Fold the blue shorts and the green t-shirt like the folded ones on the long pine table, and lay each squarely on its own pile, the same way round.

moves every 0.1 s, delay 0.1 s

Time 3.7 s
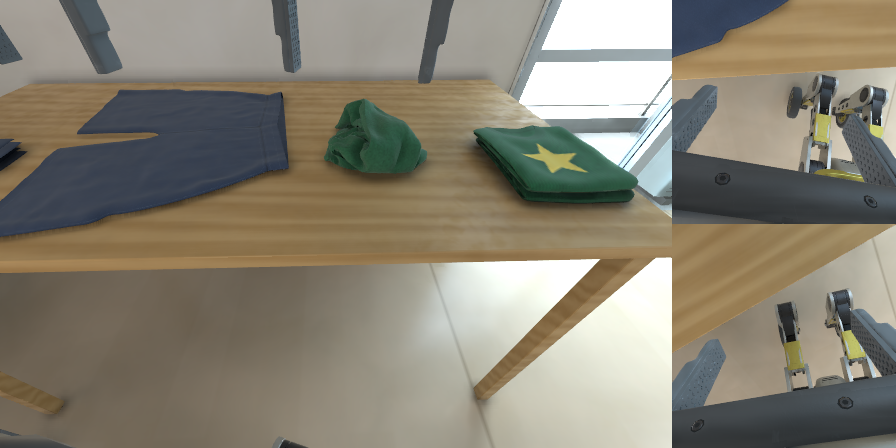C543 R508521319500600500597500474110e558480268 L439520322500600500597500474110e401480263 E515543

hold
E510498
E534493
E568486
E599479
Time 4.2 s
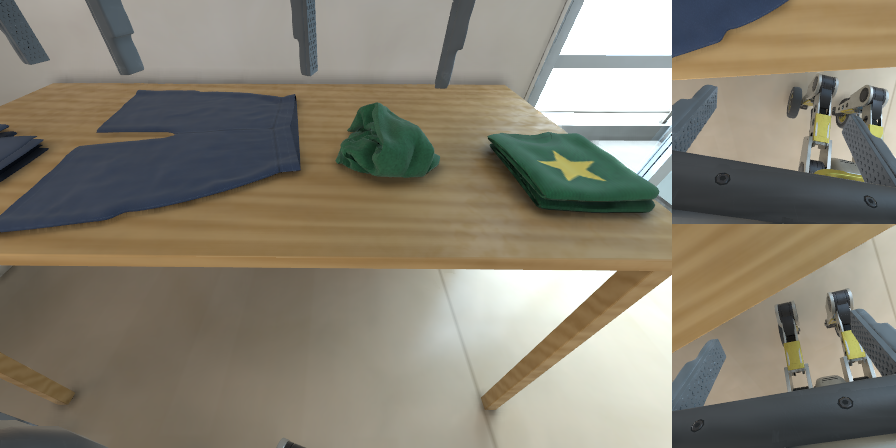C542 R515521318500600500594500467110e561480264 L446520327500600500594500467110e404480270 E519542

E616476
E615476
E596480
E562487
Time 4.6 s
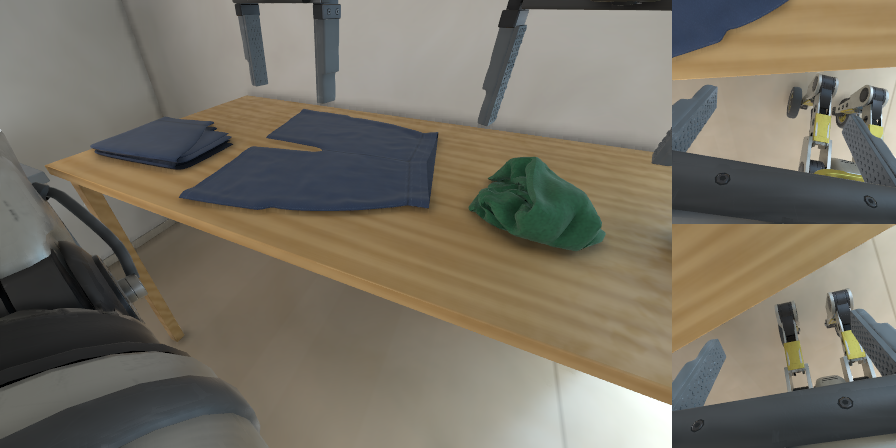C537 R554524302500600500570500428110e571482234 L497523341500600500569500428110e433482309 E546537

hold
hold
hold
hold
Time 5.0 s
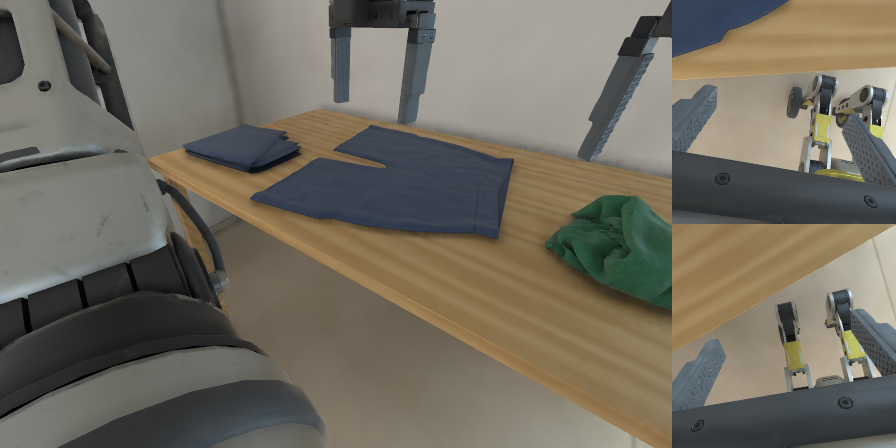C535 R565524293500600500557500418110e571483223 L515523341500600500557500418110e447483319 E555535

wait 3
R500498500 L500498500
R500493500e500493500 L500493500e500493500
R500487500e500486500 L500487500e500487500
R500483500e501481500 L500483500e500482500
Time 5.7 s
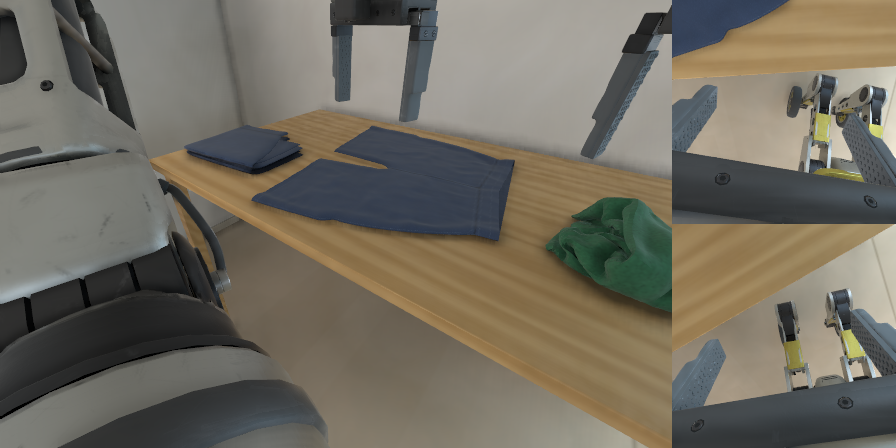C535 R566524293500600500557500418110e571484222 L515523341500600500557500418110e447484319 E555535

R500479500e500480500 L500480500e500480500
R500475500e499479501 L500475500e501478499
R500475500e498479501 L500474500e501478499
R500478500e499479500 L500478500e501479500
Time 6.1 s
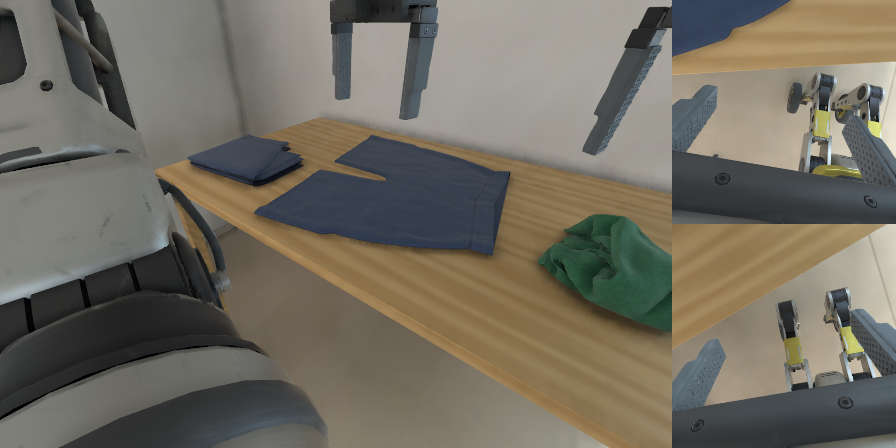C535 R566523293500600500557500418110e571484223 L515522341500600500557500418110e448484319 E555535

R500480500e500479500 L500480500e500479500
R500479500e500479500 L500480500e500479500
R500478500e500479500 L500478500e500479500
R500478500e500479500 L500478500e500479500
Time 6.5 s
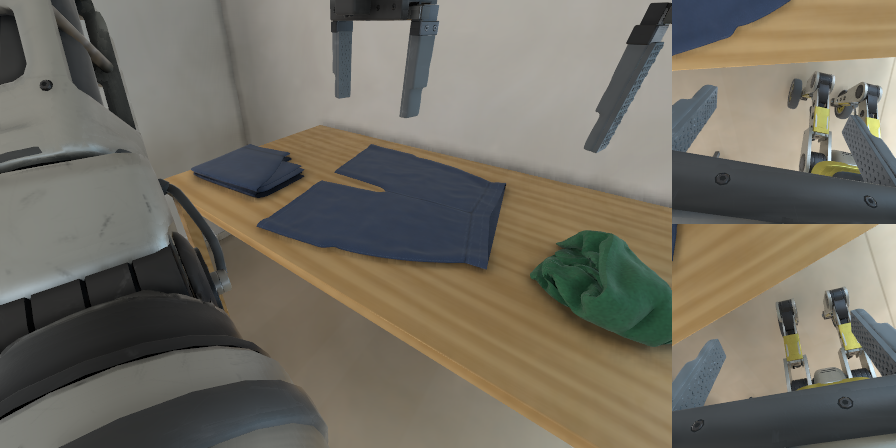C535 R566523293500600500557500418110e571484223 L515522341500600500557500418110e448484319 E555535

R500480500e500479500 L500479500e500479500
R500480500e500479500 L500479500e500479500
R500480500e501479500 L500480500e500479500
R500479500e500479500 L500479500e500479500
